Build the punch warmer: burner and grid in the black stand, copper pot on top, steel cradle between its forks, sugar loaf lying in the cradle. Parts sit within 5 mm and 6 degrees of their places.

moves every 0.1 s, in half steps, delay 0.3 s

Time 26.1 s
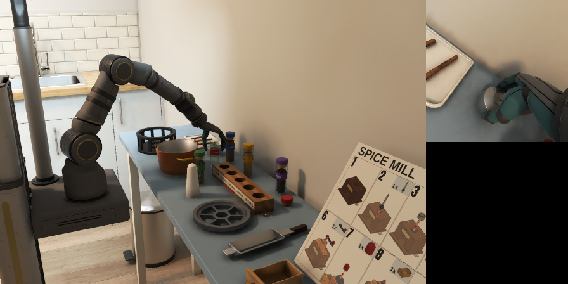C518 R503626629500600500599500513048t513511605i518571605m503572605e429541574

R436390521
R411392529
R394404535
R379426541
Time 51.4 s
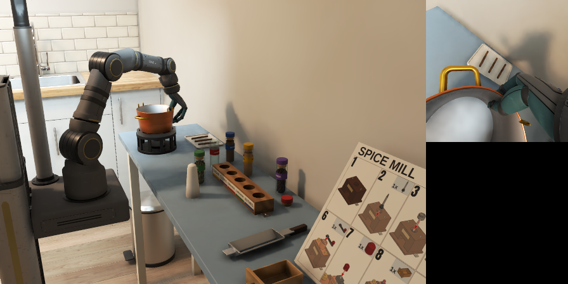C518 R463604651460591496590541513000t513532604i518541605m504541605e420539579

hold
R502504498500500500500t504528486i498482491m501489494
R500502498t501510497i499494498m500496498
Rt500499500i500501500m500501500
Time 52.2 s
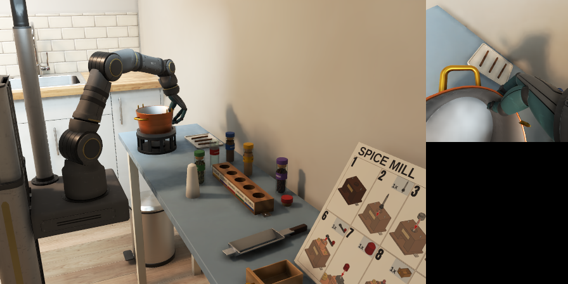C518 R463604651460592496591540513001t512528604i517541605m503542605e419539579

R521376483500504500500t501490500i500518499m500513500
R532392450498508498500t501485500i500520499m500515500
R541422413497514495500t500483500i500520499m500517500
R548460382495520493500t500483500i500518500m500519500
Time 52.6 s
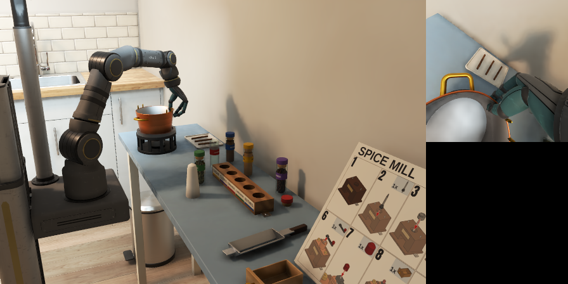C518 R465591650460592496591540513012t512524604i517548605m504549605e420539578

R552488366495526491500t500483500i500517500m500520500
R553508360495528491500
R555518358495528491500t500495500i500507500
R555522358495526493500
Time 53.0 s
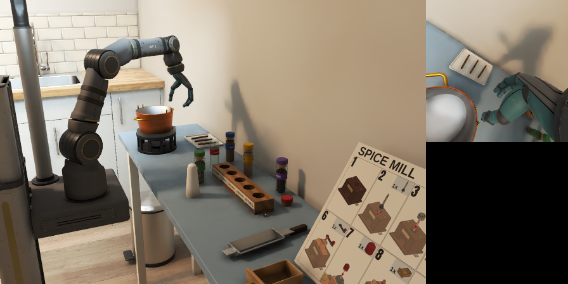C518 R472582635463593498593537503056t513504604i517573605m504572605e417535570

R555522358495524493500
R553522360495524493500
R553522360493524491500
R553524360493524491500
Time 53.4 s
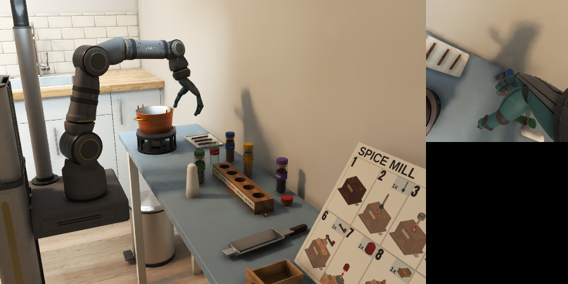C518 R481585612467594501594533488068t513499604i517580605m504579605e412532561

R555524360493524491500
R555524360495526491500
R555522360495526491500
R555522360495526491500
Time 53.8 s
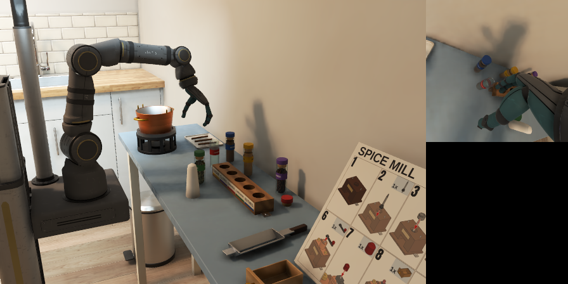C518 R490589590472596503593528475068t513499604i517580605m504579605e409531556

R553522362495524491500
R553524362495524491500
R553524360495524491500
R555524360495524491500
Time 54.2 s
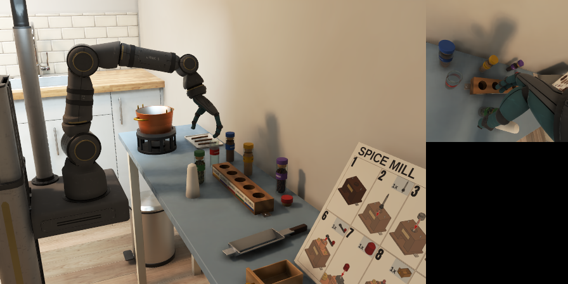C518 R499592568477597504589523461068t513499604i517580605m504579605e410531554

R555524360495524491500
R555524362495524491500
R553524362493526491500
R553522362493526491500
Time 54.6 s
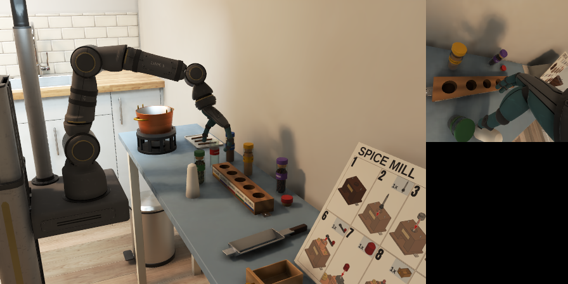C518 R508596546482598505584518449068t513499604i517580605m504579605e416532554

R553522360493526491500
R555524360495524491500
R555524360495524491500
R555526362495524491500
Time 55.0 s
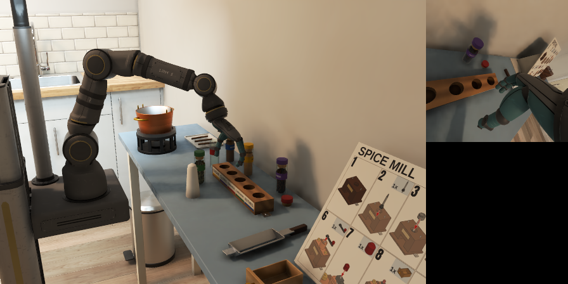C518 R517600524487599504577513437068t513499604i517580605m504579605e426535554

R553528362495524491500
R552534364495526491500
R552540366493526491500
R549554372494526489500
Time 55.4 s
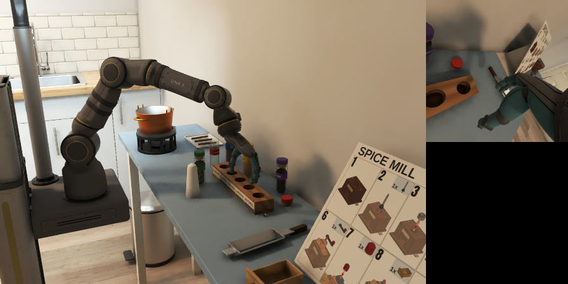C518 R526604502491600504568509427068t513499604i517580605m504579605e439543549

R548564380494524489500
R539566397495522491500
R532562420497518493500
R521544451
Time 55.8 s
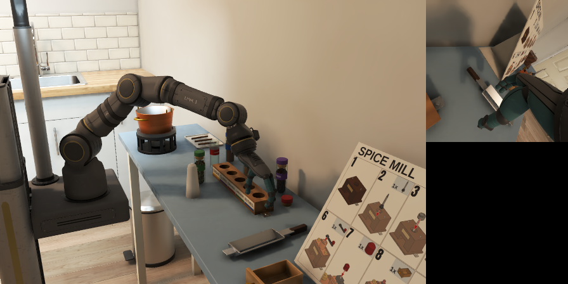C518 R534612481497600502557503418068t513499604i517580605m504579605e451555540

hold
R505508493498502498500
hold
hold
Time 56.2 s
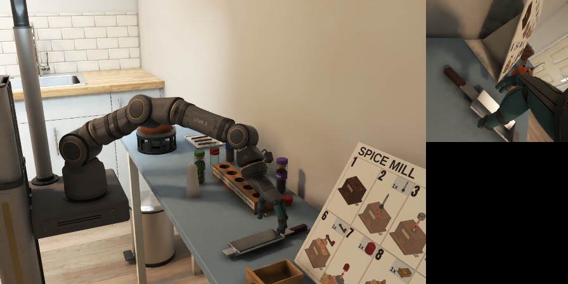C518 R538620470499600501551501414068t513499604i517580605m504579605e457567533

R500498502
hold
hold
R502522502t500505500i500494500m500495500
R502542502
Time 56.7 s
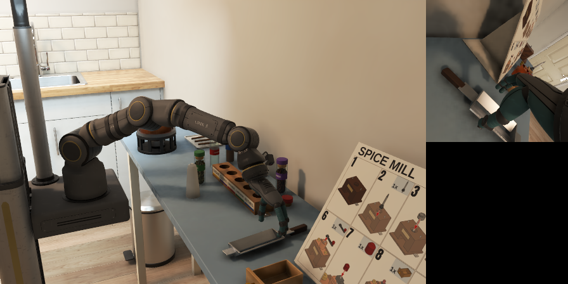C518 R539620470500600500550500414068t513499604i517580605m504579605e457566533

R502554502t500505500i500494500m500495500
R502548500t500505500i500494500m500495500
R500530500t500505500i500494500m500495500
Rt500505500i500494500m500495500
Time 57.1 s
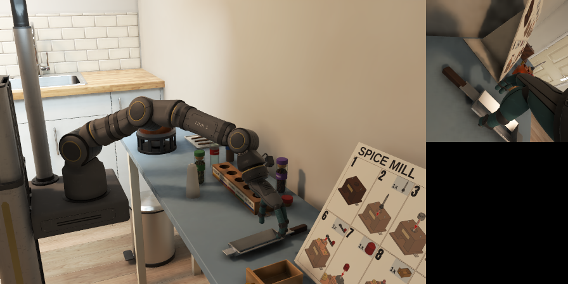C518 R539624470500600500550500414059t513503604i517574605m504575605e458568534

Rt500505500i500495500m500495500
Rt500505500i500495500m500495500
Rt500499500i500495500m500495500
Rt500498500i501500500m500495500
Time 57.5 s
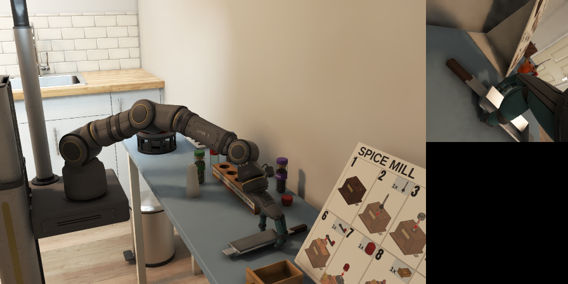C518 R539629470500600500550500414048t513508604i517568605m504570605e458569534

Rm500495500
Rm500496500
Rm500496500
Rt500501500m499500500
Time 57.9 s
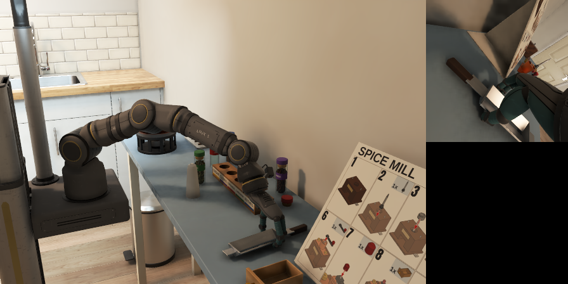C518 R539629470500600500550500414044t513508604i518565605m504563605e458569534

Rt500506500i499497500m500499500
Rt500510499i499494499m500498499
Rt501512499i499493499m500497499
Rm500496499
Rt500511499i500493499m500494499
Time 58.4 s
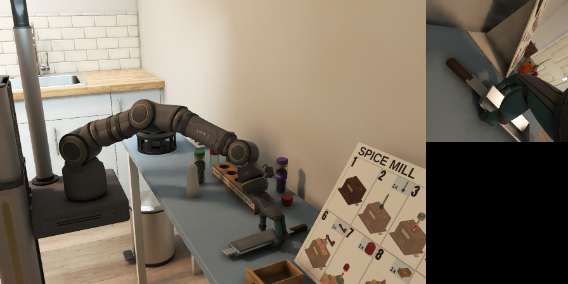C518 R539629470500600500550500414040t513510604i518564605m504561605e458569534

Ri500492499
hold
hold
hold
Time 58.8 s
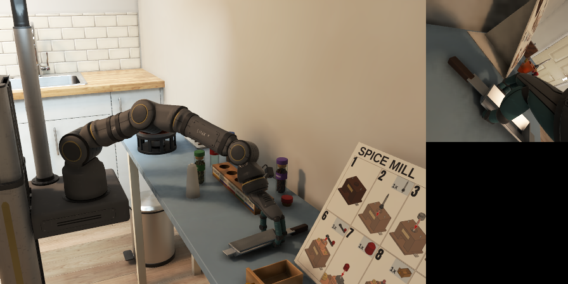C518 R539629470500600500550500414036t513512604i517562605m503559605e458569534

hold
R502498502
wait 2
R500498502
hold
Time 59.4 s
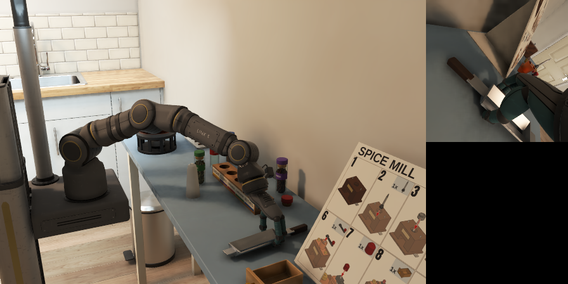C518 R539629470500600500550500414036t512512604i517562605m503559605e458569534

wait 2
R495468509
R489438523
R475408547
R462396569
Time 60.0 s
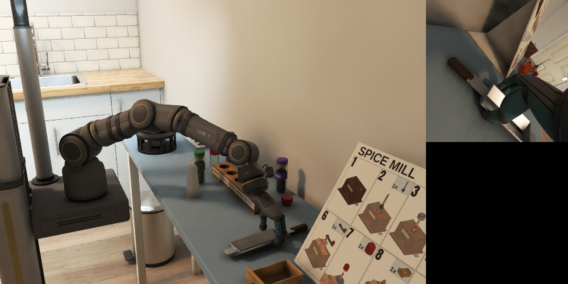C518 R539629471500600500550500414036t512512604i517562605m503559605e458568534

R453394586
R448394595
R442402603
R440412608502498502500
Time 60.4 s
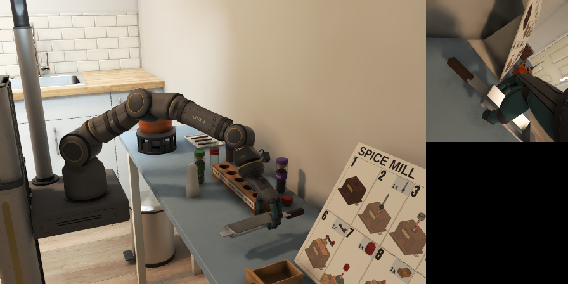C518 R535616478500600500550500414036t512512604i517562605m503559605e452556542

R437428612502486502500
R437440614502470502500
R434454618500458502500
R431464623500450502500
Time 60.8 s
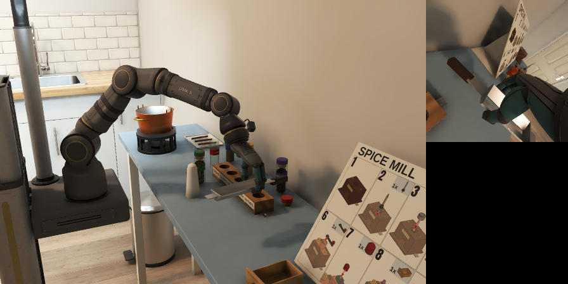C518 R526600494500600500551500414036t512512604i517562605m503559605e439542552

R429474629499448504500
R428480631501448504500
R428482633501448504500
R428482633501448504500
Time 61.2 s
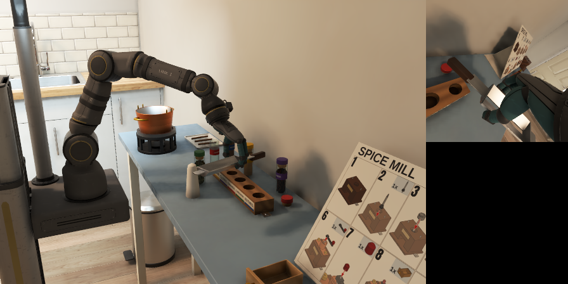C518 R515593513500600500568500427036t512512604i517562605m503559605e419533553

R428482633500448502500
R428482633500448502500e414508449
R428482633500448502500
R428482633501448504500
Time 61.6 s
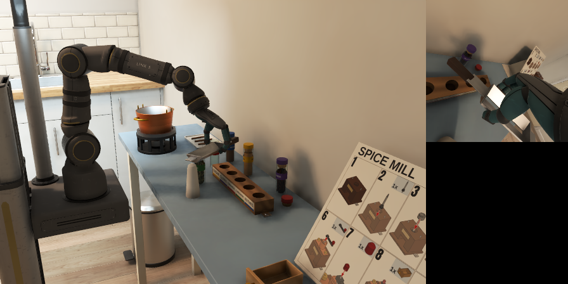C518 R503590534499600500586501449036t512512604i517562605m503559605e401531547

R428482633501448504500
R428482633501448504500
R428482633500448502500
R428482633500448502500
